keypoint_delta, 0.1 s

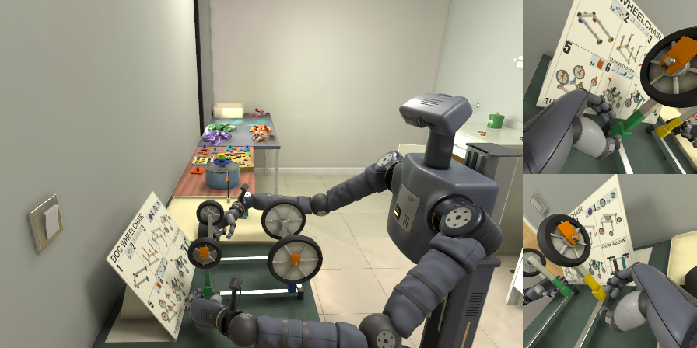R -129 644 1088, 14 37 -92, -98 -5 -17, 23, tips 16 30 122, 23 68 124, 6 68 124, -10 40 65, -21 39 59. L -149 663 801, -6 32 95, 100 0 6, 28, tips 16 -28 123, 23 -69 125, 6 -71 124, -10 -40 65, -21 -40 59. Base. Camera 1523, 0 35 94, 100 -1 0

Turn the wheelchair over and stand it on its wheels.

R478520475502491494474494497t500491501i500504501m500505501r500500501l500500500 L501500499494501499503501499t499502500i500500500m500501500r500500500l500500501 B500500500
